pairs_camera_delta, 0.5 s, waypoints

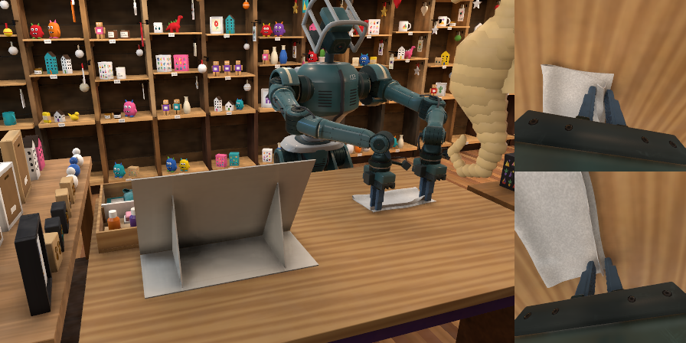R 382 107 1322, 0 94 33, 29 31 -90, 17. L 568 83 1389, 0 95 32, 30 31 -90, 17. Base. Camera 560, -1 -94 -33

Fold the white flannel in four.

R: position x=+8 y=+6 z=-21 rotation rx=-1.0 ry=+0.1 rz=-0.4 | L: position x=+7 y=+7 z=-22 rotation rx=-1.4 ry=+0.3 rz=-0.6 | base forward=+0 left=+0 turn_left=+0.0
